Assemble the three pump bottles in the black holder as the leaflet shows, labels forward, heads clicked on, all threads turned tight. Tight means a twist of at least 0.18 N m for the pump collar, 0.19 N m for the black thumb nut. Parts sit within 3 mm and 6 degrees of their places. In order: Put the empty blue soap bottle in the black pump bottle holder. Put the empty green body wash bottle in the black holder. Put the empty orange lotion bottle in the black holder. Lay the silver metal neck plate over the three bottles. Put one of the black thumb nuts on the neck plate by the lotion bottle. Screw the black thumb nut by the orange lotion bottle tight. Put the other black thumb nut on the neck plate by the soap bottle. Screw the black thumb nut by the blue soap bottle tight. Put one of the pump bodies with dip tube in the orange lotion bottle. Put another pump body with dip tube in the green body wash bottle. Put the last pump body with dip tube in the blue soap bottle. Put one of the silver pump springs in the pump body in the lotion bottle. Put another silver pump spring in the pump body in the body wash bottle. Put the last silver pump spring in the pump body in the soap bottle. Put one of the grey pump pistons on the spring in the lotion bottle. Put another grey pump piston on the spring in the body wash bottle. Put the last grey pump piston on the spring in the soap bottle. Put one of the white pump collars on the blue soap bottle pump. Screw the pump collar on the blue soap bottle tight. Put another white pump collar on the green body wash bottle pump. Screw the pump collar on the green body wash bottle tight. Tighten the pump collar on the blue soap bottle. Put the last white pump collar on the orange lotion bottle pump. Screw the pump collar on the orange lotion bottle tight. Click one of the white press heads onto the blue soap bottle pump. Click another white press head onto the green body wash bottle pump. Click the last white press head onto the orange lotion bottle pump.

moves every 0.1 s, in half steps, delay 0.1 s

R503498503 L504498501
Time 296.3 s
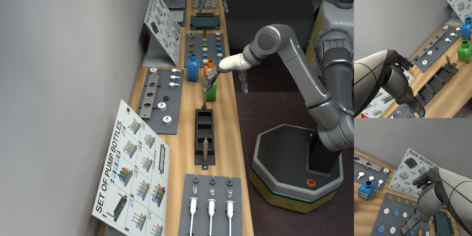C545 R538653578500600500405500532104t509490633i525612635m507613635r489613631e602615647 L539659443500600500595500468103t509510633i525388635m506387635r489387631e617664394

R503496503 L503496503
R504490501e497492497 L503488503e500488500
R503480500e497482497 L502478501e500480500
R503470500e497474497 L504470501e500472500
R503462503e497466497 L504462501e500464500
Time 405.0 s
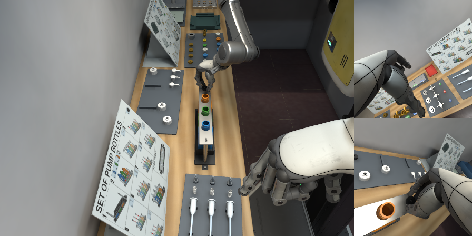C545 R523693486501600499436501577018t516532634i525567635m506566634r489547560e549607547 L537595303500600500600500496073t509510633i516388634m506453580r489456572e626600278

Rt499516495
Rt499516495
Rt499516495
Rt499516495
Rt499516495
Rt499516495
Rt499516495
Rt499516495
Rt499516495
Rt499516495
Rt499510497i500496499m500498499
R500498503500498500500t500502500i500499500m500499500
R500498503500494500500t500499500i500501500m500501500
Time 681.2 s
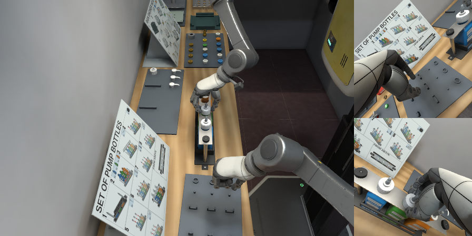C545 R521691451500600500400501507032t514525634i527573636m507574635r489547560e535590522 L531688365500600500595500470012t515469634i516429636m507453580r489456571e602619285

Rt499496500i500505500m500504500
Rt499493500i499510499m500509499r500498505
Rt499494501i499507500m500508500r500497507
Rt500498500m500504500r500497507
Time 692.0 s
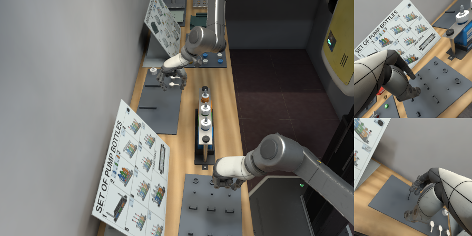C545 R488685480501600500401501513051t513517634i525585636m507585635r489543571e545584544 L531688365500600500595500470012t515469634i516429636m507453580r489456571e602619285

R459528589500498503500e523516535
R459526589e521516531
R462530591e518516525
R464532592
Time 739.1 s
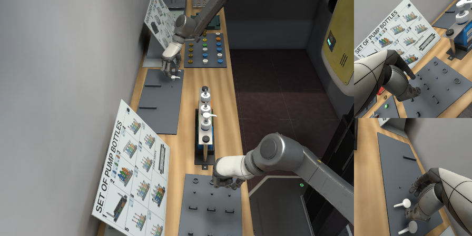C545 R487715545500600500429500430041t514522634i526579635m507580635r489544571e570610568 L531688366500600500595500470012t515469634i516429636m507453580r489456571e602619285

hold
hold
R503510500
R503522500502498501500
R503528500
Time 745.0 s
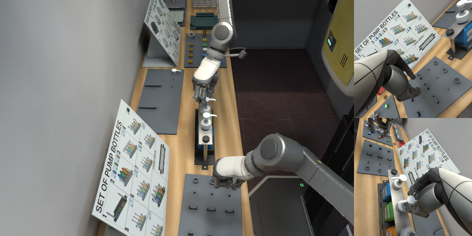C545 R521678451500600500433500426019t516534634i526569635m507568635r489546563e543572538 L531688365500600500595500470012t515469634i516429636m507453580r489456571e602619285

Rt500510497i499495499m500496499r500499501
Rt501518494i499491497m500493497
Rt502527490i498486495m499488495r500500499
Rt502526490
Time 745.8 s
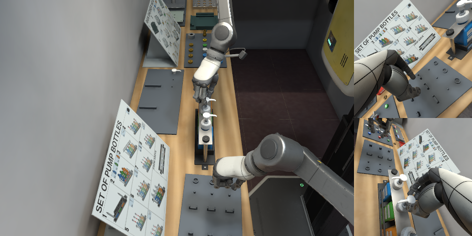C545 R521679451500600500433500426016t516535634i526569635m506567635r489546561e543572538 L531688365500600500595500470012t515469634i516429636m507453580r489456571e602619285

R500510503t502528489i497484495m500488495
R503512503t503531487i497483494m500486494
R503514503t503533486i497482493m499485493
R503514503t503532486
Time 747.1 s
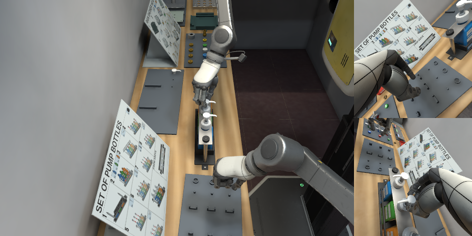C545 R521681451499600500433499426016t516535634i526568635m506566634r489547560e543575538 L531688365500600500595500470012t515469634i516429636m507453580r489456571e602619285

R503494503t501522492i498489496m500492497
R503490503t500520493i498489496m500493497
R503488503t500515495i498491497m500495498
Rt499511497i499493498m501497499
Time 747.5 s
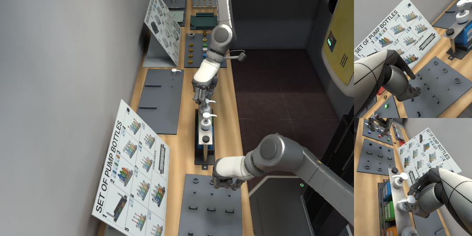C545 R521680452500600500433500426017t516535634i526569635m506567635r489547560e543573538 L531689365500600500595500470012t515469634i516429636m507453580r489456571e602619285

Rt499510497
Rt499510497
Rt499511497i499494499
Rt499510497
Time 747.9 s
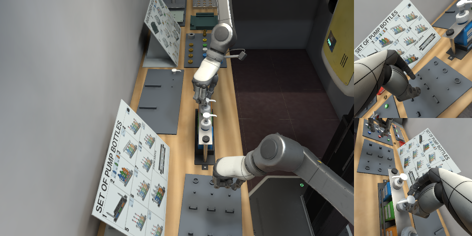C545 R521680452500600500433500426018t516534634i526569635m507568635r489547560e543573538 L531688365500600500595500470012t515469634i516429636m507453580r489456571e602619285

R503500503500504500500t499510497
R503504503500506500500t499510497
R504504501t499510497
Rt499510498e496498492
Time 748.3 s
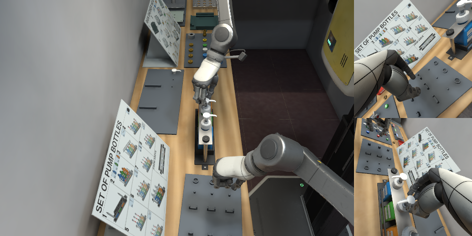C545 R521680452500600500431500428018t516534634i526569636m507568635r489547560e543574538 L531688365500600500595500470012t515469634i516429636m507453580r489456571e602619285

R502500501t499510498
Rt499510497
Rt499510497m500497499
Rt500508498i499496499m500498499
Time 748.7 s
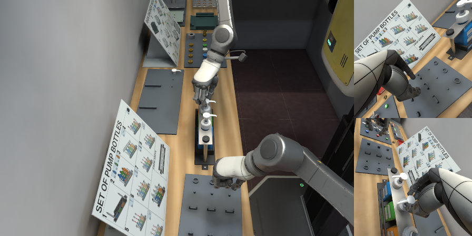C545 R521681451500600500431500428018t516534634i526568636m507568635r489547560e543573538 L531688365500600500595500470012t515469634i516429636m507453580r489456571e602619285

Rt500502500i500499500m500499500
Rt500499500i500501500m500501500
hold
Rt500499500i500501500m500501500
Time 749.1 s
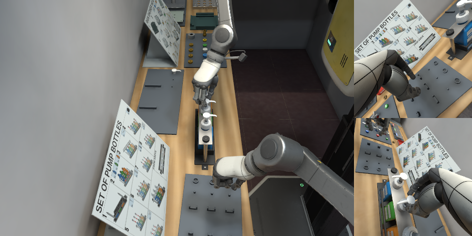C545 R521680451500600500431500428020t516533635i527569636m507569635r489547560e543573538 L531688365500600500595500470012t515469634i516429636m507453580r489456571e602619285

Rt500499500i500501500m500501500
Rt500497500i500503500m500503500
Rt499494500i500506500m500507500r500499503
Rt499492500i499507500m500508500r500499506
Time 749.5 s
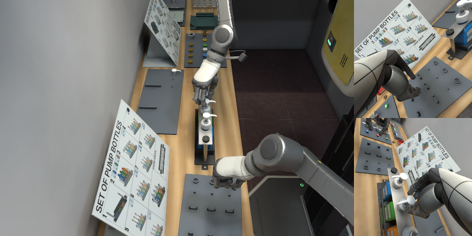C545 R521681451500600500431500428023t515531634i527571636m507570635r489547560e543573538 L531688365500600500595500470012t515469634i516429636m507453580r489456571e602619285

Rm500505500r500499506
Rr500499506
Rr500498505
hold
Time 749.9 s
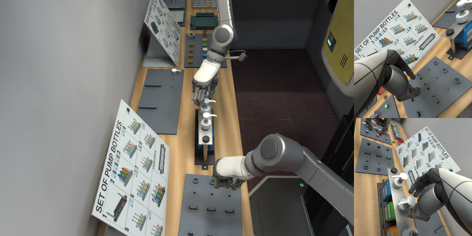C545 R521681451500600500431500428038t514524634i526578636m507578635r489545567e543573538 L531688365500600500595500470012t515469634i516429636m507453580r489456571e602619285

Rr500499502
Rr500500501
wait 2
R500480506t500498499i500502499m500502500
R498464514
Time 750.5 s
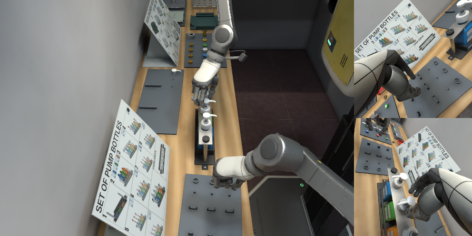C545 R521681451500600500431500428038t514523634i526578636m507578635r489544571e543573538 L531688365500600500595500470012t515469634i516429636m507453580r489456571e602619285

R491466545t500499500
R482480577500502500500
R475504594
R474528599e540522560
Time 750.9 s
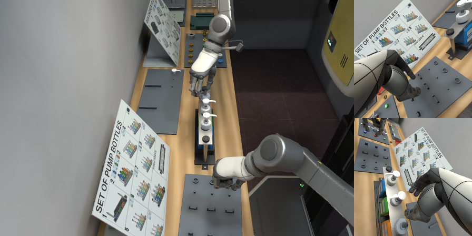C545 R517674463500600500430500428041t514522634i526580635m507579635r489544571e552568549 L531688365500600500595500470012t515469634i516429636m507453580r489456571e602619285

R473538597e539530556
R472540595e539534554
R474538593
R475538594
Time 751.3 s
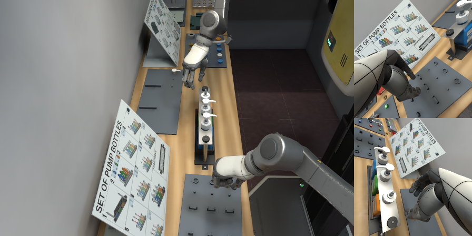C545 R512682481500600500430500428041t514522634i526580635m507579635r489544571e558573559 L531688366500600500595500470012t515469634i516429636m507453580r489456571e602619285

R475538594
R474540596500502500500
R474540596
R472538595
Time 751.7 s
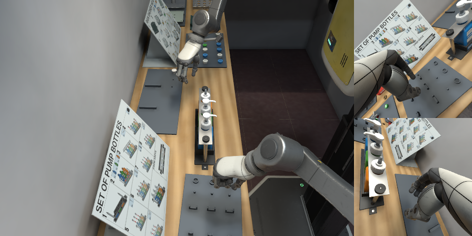C545 R505692505500600500430500429041t514522634i526580635m507579635r489544571e569585569 L531688366500600500595500470012t515469634i516429636m507453580r489456571e602619285

R474538593500502503500
R475538594
R475538594
R474538593
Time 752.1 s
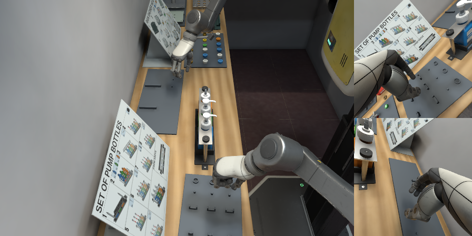C545 R500699523500600500430500429041t514522634i526580635m507579635r489544571e574592573 L531688366500600500595500470012t515469634i516429636m507453580r489456571e602619285

R474538593500502500500
R474538593
R473538590
R474536586
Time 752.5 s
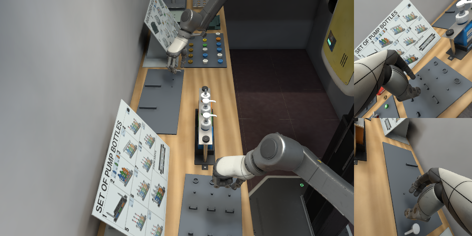C545 R494708544500600499429500429041t514522634i526580635m507579635r489544571e575603573 L531688366500600500595500470012t515469634i516429636m507453580r489456571e602619285

R483526567
R488516545
R495506522
hold
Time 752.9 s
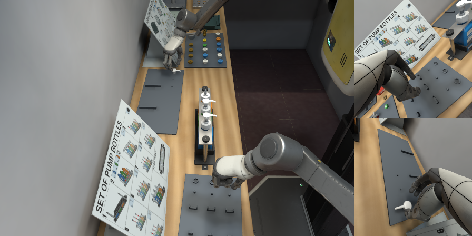C545 R489715560500600499429499429041t514522634i526580635m507579635r489544571e573613569 L531688366500600500595500470012t515469634i516429636m507453580r489456571e602619285

R503498500502502501500
hold
hold
hold
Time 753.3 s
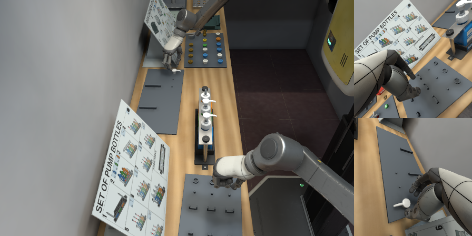C545 R489715560500600500429500430041t514522634i526580635m507579635r489544571e573613570 L531688366500600500595500470012t515469634i516429636m507453580r489456571e602619285

hold
R503498497
hold
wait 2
R501510498
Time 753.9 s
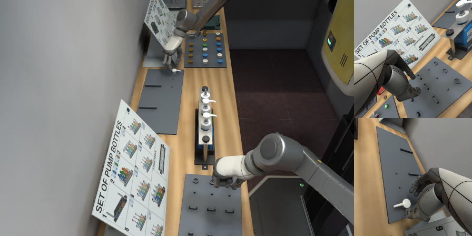C545 R489715559500600500429500430041t514522634i526580635m507579635r489544571e573613570 L531688366500600500595500470012t515469634i516429636m507453580r489456571e602619285

R501522498502498501500
R503528497
R501524498
R503514500
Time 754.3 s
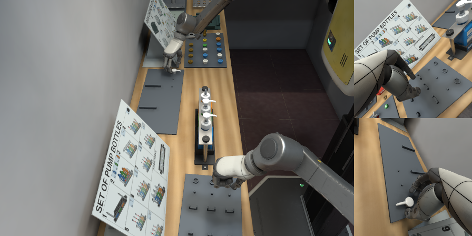C545 R489721559499600500429500429041t514522634i526580635m507579635r489544571e572618568 L531688366500600500595500470012t515469634i516429636m507453580r489456571e602619285

hold
R501498498
hold
Rt500502500m500498500
Rt501506500i500496500m500495500
Rt501509500i500492500m500492500
